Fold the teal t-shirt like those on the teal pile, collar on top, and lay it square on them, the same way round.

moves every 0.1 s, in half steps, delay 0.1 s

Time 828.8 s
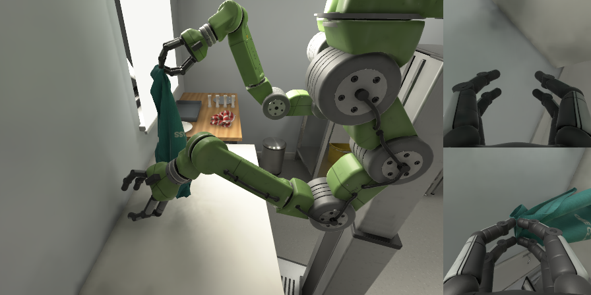C532 R456535425416552482551586511000t519492644i518507644m482507644r482492645e549568435 L444604351423563506538553424058t518537646i518463647m482463647r482537647e563595339

L498506500491504504500
L498508500489506505500
L497510503485508507500
L495512503481508508500
L493514504479510509500
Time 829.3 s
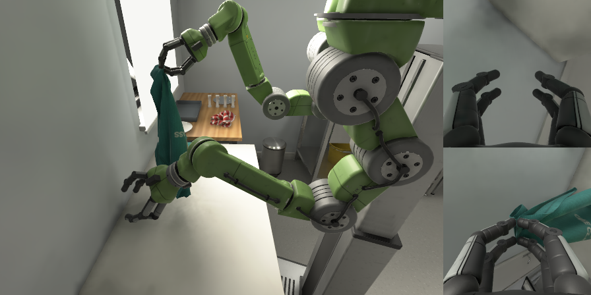C532 R456535425416552482551586511000t519492644i518507644m482507644r482492645e549568435 L442607351420560502531544416059t518537646i518463647m482463647r482537647e565596338

L492516502477510509500
L490518502475510509500
L491520504472512510500
L489522505470514511500
L488522503468514511500
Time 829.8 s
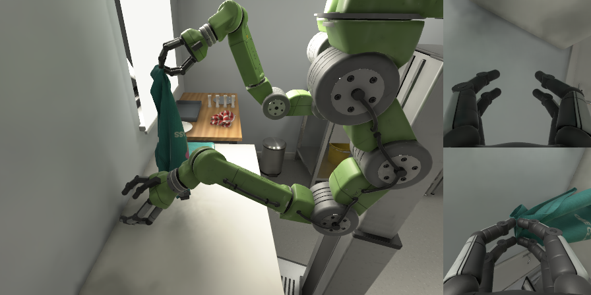C532 R456535425416552482551586511000t519492644i518507644m482507644r482492645e549568435 L440612352416554498520528406059t518537646i518463647m482463647r482537647e565597337

L488522503468514511500
L490522502468514511500
L491522504467514509500
L491522504467514509500
L491522504469514509500
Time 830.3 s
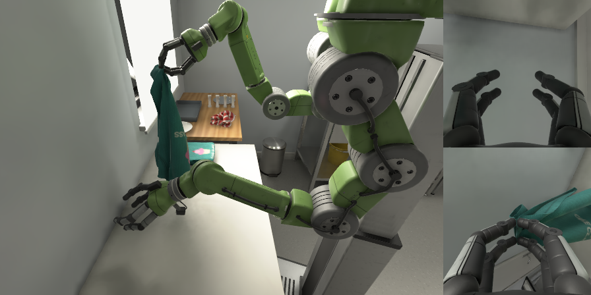C532 R456535425416552482551586511000t519492644i518507644m482507644r482492645e549568435 L436617353411545495506500400059t518537646i518463647m482463647r482537647e566599337

L490522502469514509500
L490520502467514507500
L492520502467514507500
L492522502467514507500
L492522502469514507500
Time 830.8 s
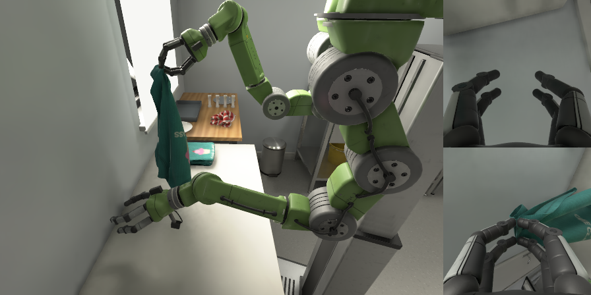C532 R456535425416552482551586511000t519492644i518507644m482507644r482492645e549568435 L433623353407537494494472404059t518537646i518463647m482463647r482537647e566600337

L494520501469514507500
L495520503469516507500
L495520503467516509500
L494520501469514509500
L496520501469514507500
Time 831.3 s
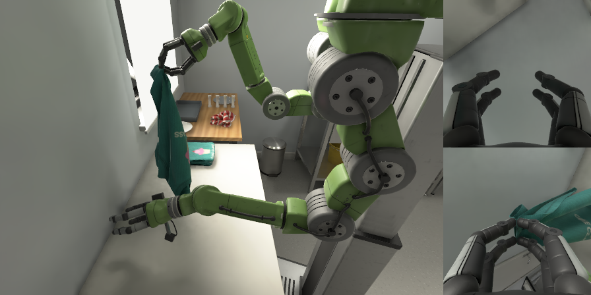C532 R456535425416552482551586511000t519492644i518507644m482507644r482492645e549568435 L430629354404529498485443419059t518537646i518463647m482463647r482537647e565602337

L496518501469514507500
L498518502469516507500
L500518502471516506500
L500518502471514506500
L500516502471514508500
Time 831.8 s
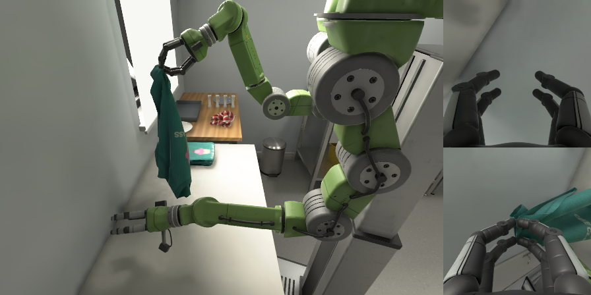C532 R456535425416552482551586511000t519492644i518507644m482507644r482492645e549568435 L429634354403524503479422441059t518537646i518463647m482463647r482537647e564603338

L500516500471516508500
L500516500471516508500
L502516502473514506500
L505516503473514508500
L504514501473516508500
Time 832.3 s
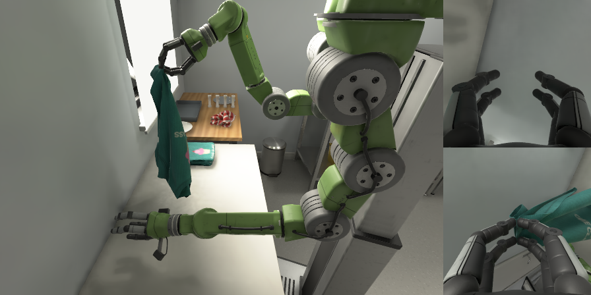C532 R456536425416552482551586511000t519492644i518507644m482507644r482492645e549568435 L429638355402519510478410462059t518537646i518463647m482463647r482537647e563603339

L504514501471516508500
L507512503473516508500
L507510503473516508500
L509512502473516508500
L508510500473516510500
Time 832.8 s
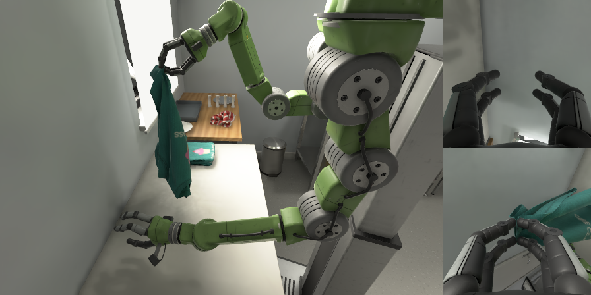C532 R456535425416552482551586511000t519492644i518507644m482507644r482492645e549568435 L430641356403516520482402489059t518537646i518463647m482463647r482537647e563605339

L511510502473516510500
L511508502475516509500
L513508503475516507500
L511506504475516509500
L513506503473516510500
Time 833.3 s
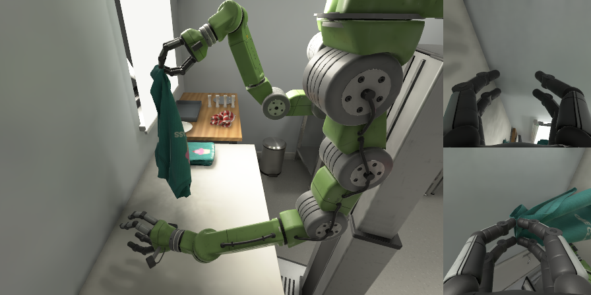C532 R456535425416552482551586511000t519492644i518507644m482507644r482492645e549568435 L432644357406514530490402514059t518537646i518463647m482463647r482537647e563606340

L513504503473516510500
L517504502475516509500
L517502502476518511500
L517500502474518512500
L517498504474518512500
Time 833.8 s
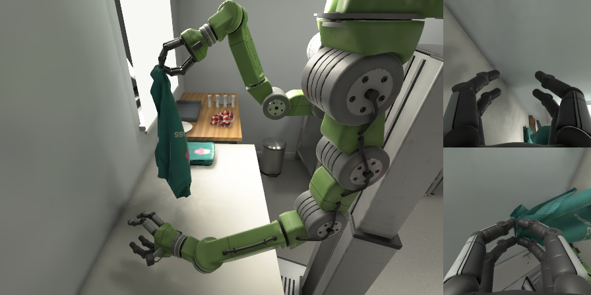C532 R456535425416552482551586511000t519492644i518507644m482507644r482492645e549568435 L436645358410513541503407536059t518537646i518463647m482463647r482537647e563606341

L519498504476518511500
L521498504476518511500
L522496506474518512500
L522496506474518514500
L522494506474518514500
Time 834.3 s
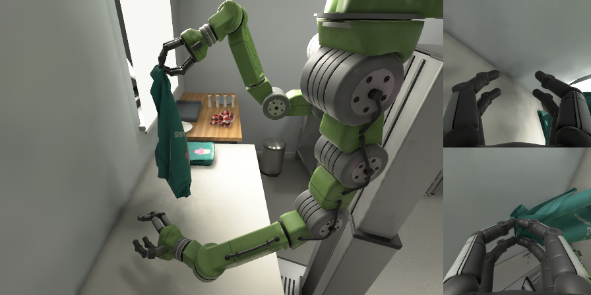C532 R456535425416552482551586511000t519492644i518507644m482507644r482492645e549568435 L441645359415515551519419555059t518537646i518463647m482463647r482537647e563606342

L524494505474520514500
L524492505474520514500
L524492505474520514500
L524490505472520514500
L526490507472522514500
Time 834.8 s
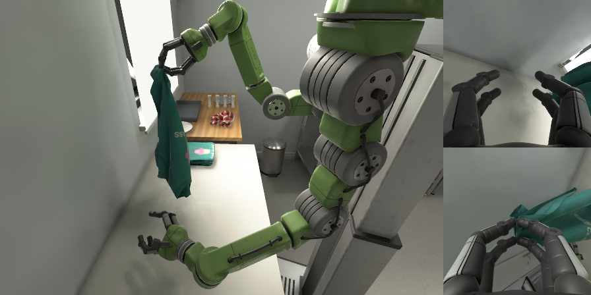C532 R456535425416552482551586511000t519492644i518507644m482507644r482492645e549568435 L447643361424519562541439568059t518537646i518463647m482463647r482537647e564605344

L526490507472522514500
L526490507472522514500
L526488507470522515500
L526486507471524517500
L526488507473524516500
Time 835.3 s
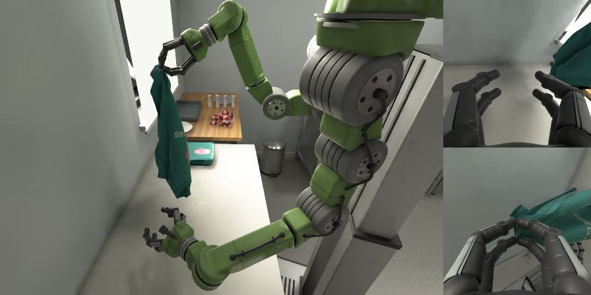C532 R456535425416552482551586511000t519492644i518507644m482507644r482492645e549568435 L454641363434526570561464571059t518537646i518463647m482463647r482537647e565605345

L526490507472524514500
L524490505474522514500
L522488506476520513500
L520490506480520511500
L517492504481518508500
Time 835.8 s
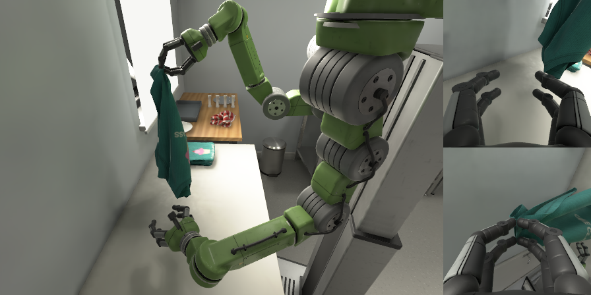C532 R456535425416552482551586511000t519492644i518507644m482507644r482492645e549568435 L459639364443534575575486564059t518537646i518463647m482463647r482537647e565604345

L515492503483516508500
L513492503485512507500
L511494504489510506500
L511496502493508506500
L509496502495506503500
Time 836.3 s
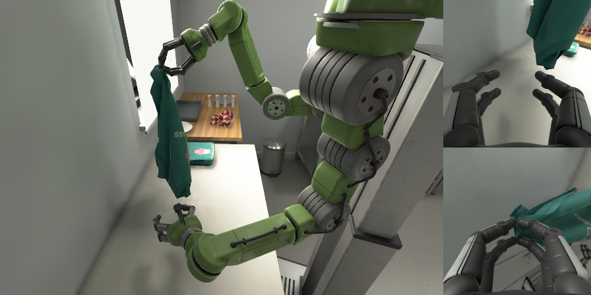C532 R456535425416552482551586511000t519492644i518507644m482507644r482492645e549568435 L462638365449541576583498556059t518537646i518463647m482463647r482537647e565604345

L504498501496504501500
L502498502498502500500
hold
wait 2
L500498500
L497496503500502502500
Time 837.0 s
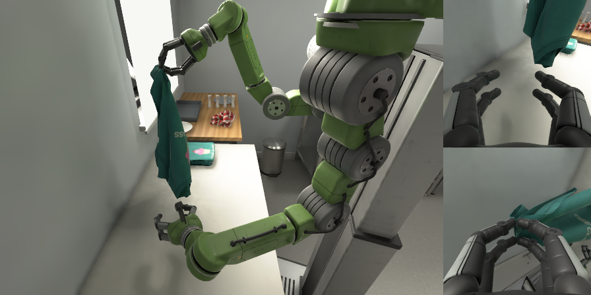C532 R456535425416552482551586511000t519492644i518507644m482507644r482492645e549568435 L463638365451542576584500554059t518537646i518463647m482463647r482537647e565604345

L491494506502504502500
L488492509504506501500t500499500i500501500m500501500r500499500
L482488510504508501500t500496500i500507499m500507499r500493499
L478486513505510503500t500498500i500502500m500502500r500498500
L474486514507512503500t500496499i500505499m500505499r500495499
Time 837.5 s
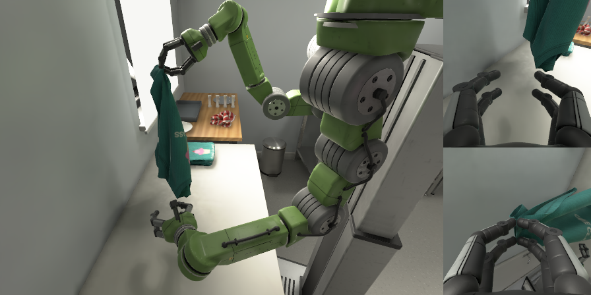C532 R456535425416552482551586511000t519492644i518507644m482507644r482492645e549568435 L459636367454539580587500550053t518535646i518466646m482466646r482534646e561604343

L474488514507512503500t500500501i500499500m500499500r500501500
L474486514507510503500t500501500
L477486515507510503500t500500501r500501501
L475486516507510505500
L475486516507510505500i500500501m500500501
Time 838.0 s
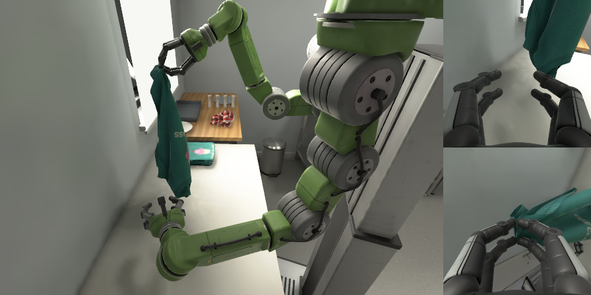C532 R456536425416552482551586511000t519492644i518507644m482507644r482492645e549568435 L452633371462533586591499541052t518534647i518466646m482466646r482534646e551605340

L474486514505510503500t500499500i500501500m500501500r500499500
L476486513505512503500t500499500i500502500m500502500r500498500
L477486515507512503500
L477486515507510503500t500499500
L478488513505508503500i500501500m500501500
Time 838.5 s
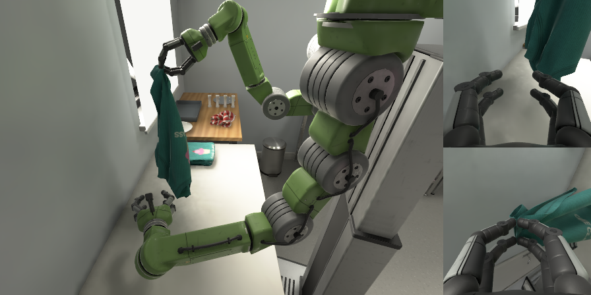C532 R456536425416552482551586511000t519492644i518507644m482507644r482492645e549568435 L446629375470527591595500532050t518533647i518467647m482467647r482533647e540604337

L484490510504506501500
L491492506502504502500
L497494505500504502500
L500498502
L500498502500500500500
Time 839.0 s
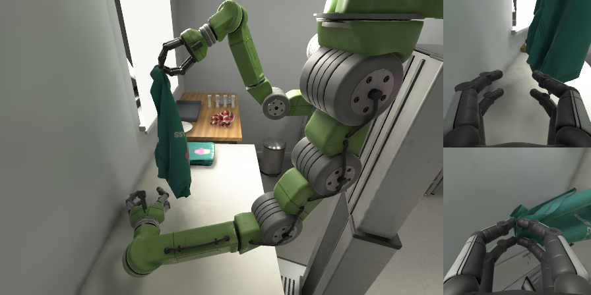C532 R456535425416552482551586511000t519492644i518507644m482507644r482492645e549568435 L442628377474524593596501527049t518533647i518468647m482468647r482532647e534603336

hold
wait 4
L504498501
hold
hold
L502500502
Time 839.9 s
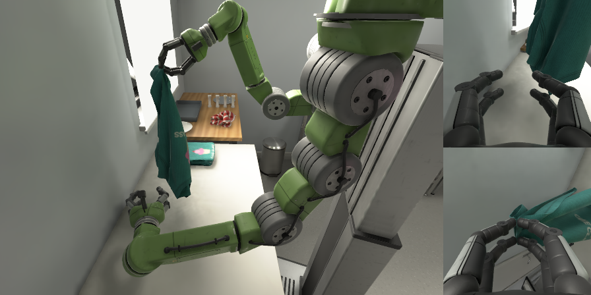C532 R456535425416552482551586511000t519492644i518507644m482507644r482492645e549568435 L442628377473524593596500527049t518533647i518468647m482468647r482532647e534603336

hold
L502498502
R504498501500498500500 L504496501
R504498501500496500500 L507496503500502500500
R502498502500494500500 L509496504
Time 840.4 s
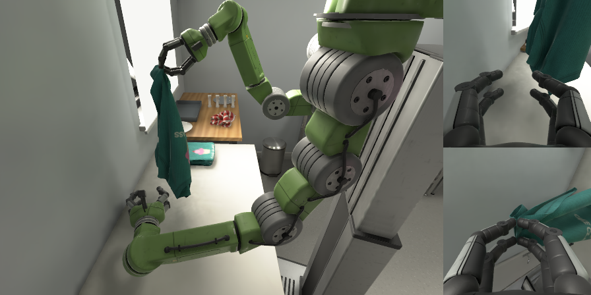C532 R456535425417552481551586511000t519492644i518507644m482507644r482492645e549568435 L442628377474524593596500527049t518533647i518468647m482468647r482532647e534603336

R502500502500492500500 L510494506502504500500
R502500502500490500500 L512492508502506500500
R504498501500486500500 L514490507500506502500
R505498503500484500500 L516490509500506502500
R503498503500482502500e481504518 L516488509502506500500e500498502
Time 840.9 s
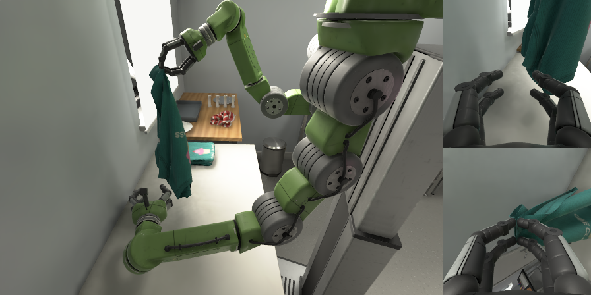C532 R456536425419552474550585516000t519492644i518507644m482507644r482492645e548568437 L445626379477524594597500523049t518533647i518468647m482468647r482532647e534603336

R503498503498480502500e456518524 L516488509502506500500e498496500
R502498502498478500500e429530532 L516488509500508500500e498494500
R501498504500476500500t499524485 L517490511500508500500
R499498504500478500500 L514490509502506502500
R500498502500480500500 L514492507502506502500
